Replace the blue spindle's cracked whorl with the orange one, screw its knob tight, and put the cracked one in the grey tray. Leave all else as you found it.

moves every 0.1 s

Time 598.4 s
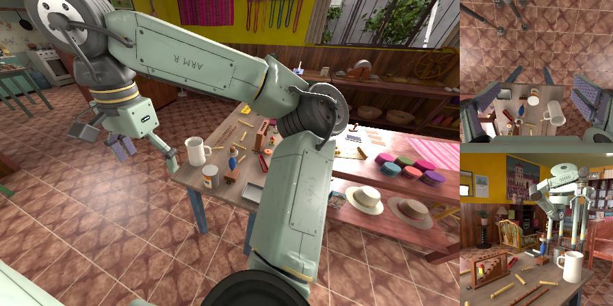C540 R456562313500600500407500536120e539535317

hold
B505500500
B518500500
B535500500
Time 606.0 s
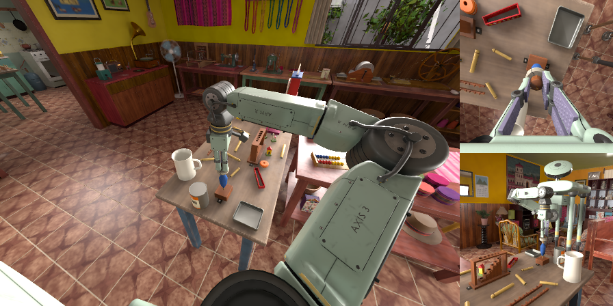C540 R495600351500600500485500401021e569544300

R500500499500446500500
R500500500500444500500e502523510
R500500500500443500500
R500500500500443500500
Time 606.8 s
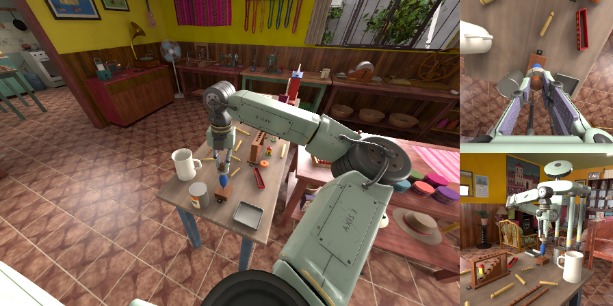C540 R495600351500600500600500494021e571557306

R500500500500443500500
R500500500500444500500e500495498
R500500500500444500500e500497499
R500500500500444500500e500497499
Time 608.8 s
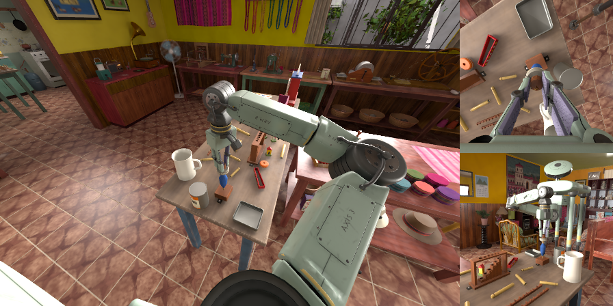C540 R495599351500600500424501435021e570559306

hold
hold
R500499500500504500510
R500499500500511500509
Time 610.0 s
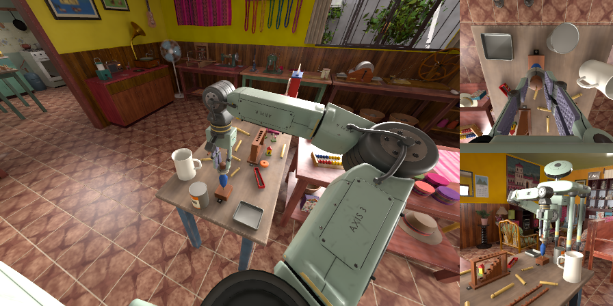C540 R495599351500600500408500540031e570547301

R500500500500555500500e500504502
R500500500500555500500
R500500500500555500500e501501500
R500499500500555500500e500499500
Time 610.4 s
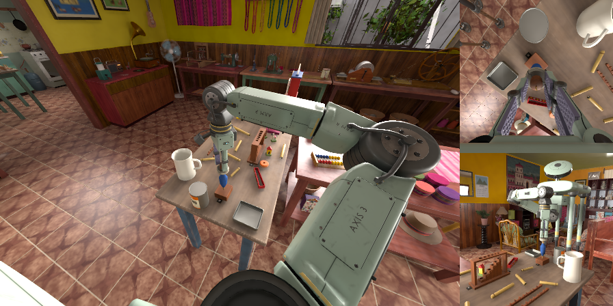C540 R495599351501600500472500596031e570546301

R499500500500555501500e501505502
R500500500500555500500e500498499
R500500500500554500500e501505502
R500500500500556500500
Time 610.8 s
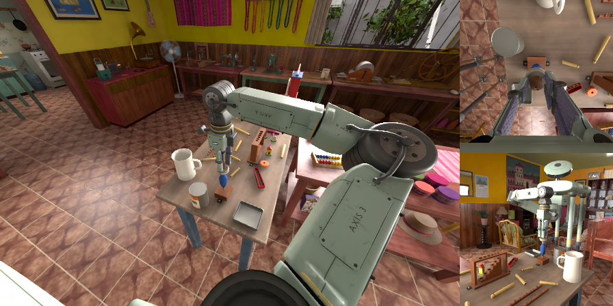C540 R495599351500600500547500588031e570547302

R500500500500556500500e500500500
R500500500500555500500e500500500
R500500500500554500500e500504502
R500500500500555500500e500500500
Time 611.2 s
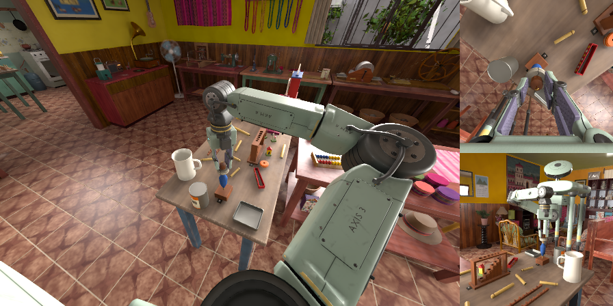C540 R495599351500600500596500528031e570547302

R500500500500555500500e499496499
R500500500500555500500e500499500
R500500500500554500500e500500500
R500500500500555500500e500503501
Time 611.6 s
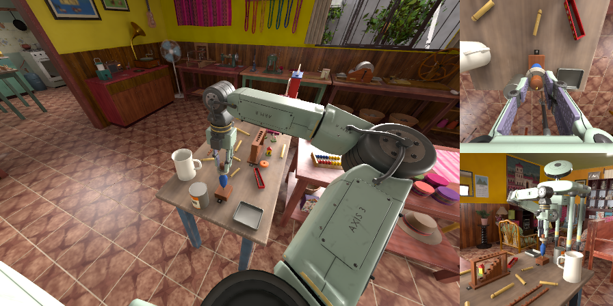C540 R495599351500600500588500453031e570547302

R500500500500555500500e500500500
R500500500500554500500e500502501
R500500500500555500500e499495498
R500500500500554500500
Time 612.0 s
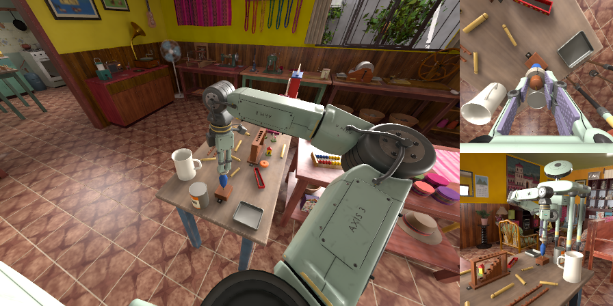C540 R494599351500600500530500405031e570547302

R500500500500545500500
R500500500500535500500e499495498
R500500500500519500500
hold
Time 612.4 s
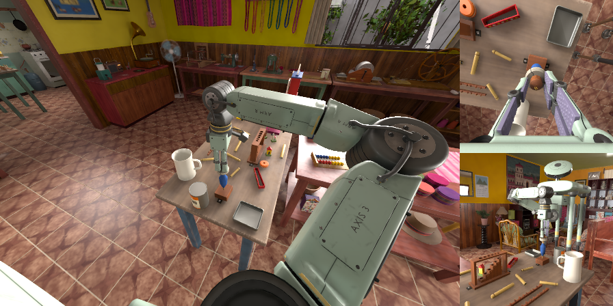C540 R495599351500600500480500402031e569543300

hold
hold
R500500500500494500480
R500500500500486500500
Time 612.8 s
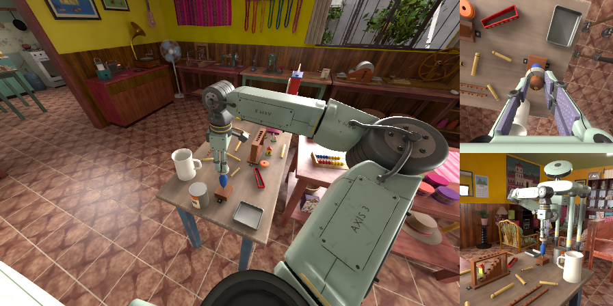C540 R495599351500600500480500402031e569544300

R500500500500469500500
R500500500500453500500e503521509
R500500500500444500500
R500500500500443500500
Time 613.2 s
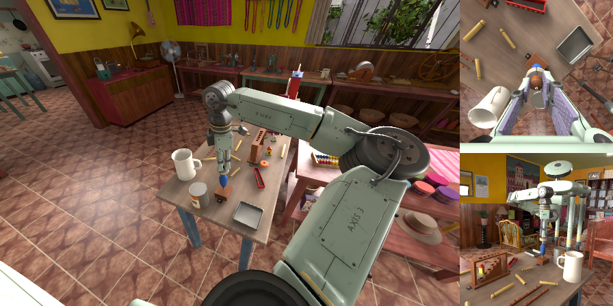C540 R495599351500600500539500408022e570550303

R500500500500444500500
R500500500500444500500e500511505
R500500500500442500500e500505502
R500500500500442500500e499503502
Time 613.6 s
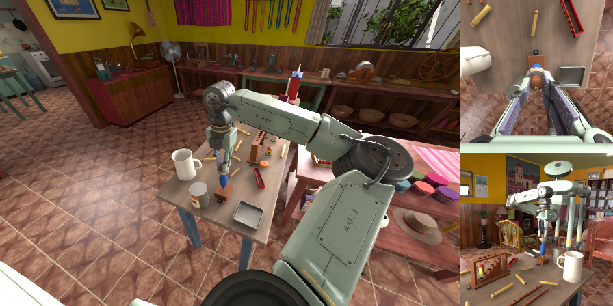C540 R495599351500600500593500465021e571555305

R500500500500443500500e499498500
R500500500500442500500
R500500500500442500500e499496499
R500500500500444500500
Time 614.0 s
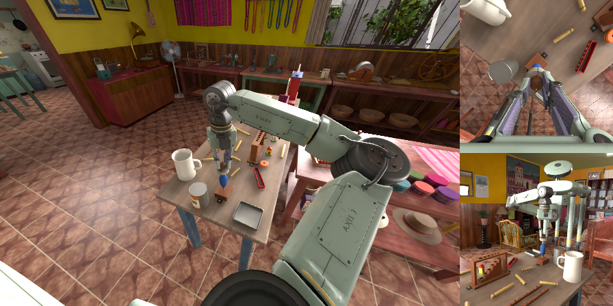C540 R495599351500600500594500533021e571556305

R500500500500443500500e499503502
R500500500500444500500e499498500
R500500500500443500500
R500500500500443500500e500497499
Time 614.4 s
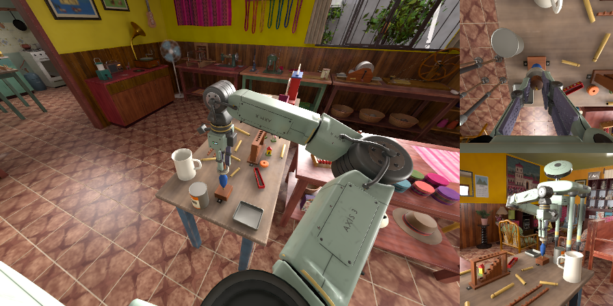C540 R495599351500600500541500591021e571556305

R500500500500443500500
R500500500501444500500e500498499
R500500500500444500500e500498499
R500500500500442500500e500500500
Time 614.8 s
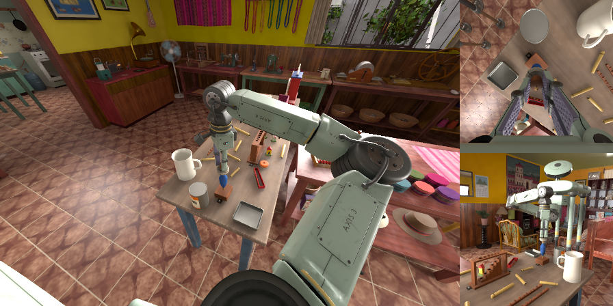C540 R495599351500600500454500589021e570556305

R499500500501442500500e500498499
R499500500500442500500
R499500500500444500500e500497499
R499500500500443500500e501499499
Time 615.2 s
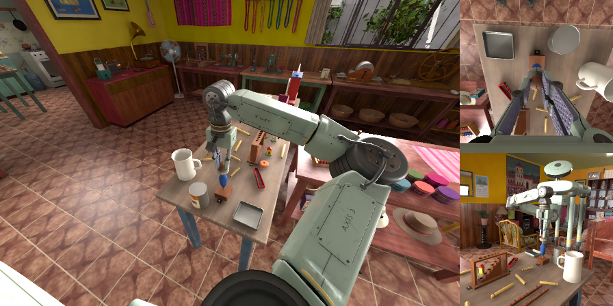C540 R495599351500600500404501527021e570556306

R500500500500443500500e501497498
R499500500500443500500e500500500
R499500500500443500500
R499500500500446501500
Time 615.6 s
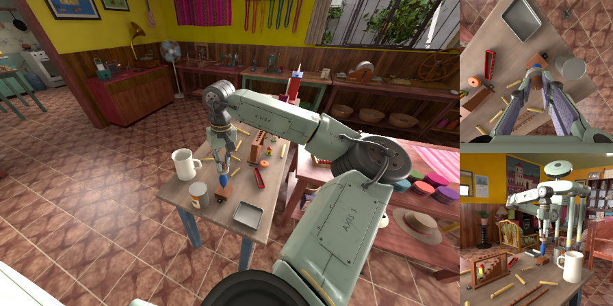C540 R495599351501600500413501450021e570557306

R499500500500464500500
hold
hold
hold
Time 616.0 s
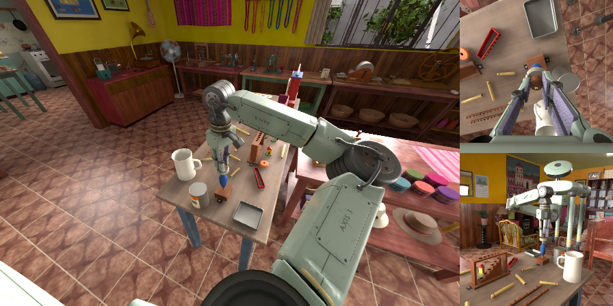C540 R495599351501600500433501426021e570560307

R500500500500504501510
R500500500500511501509
R500500500500528500500
R500499500500544500500
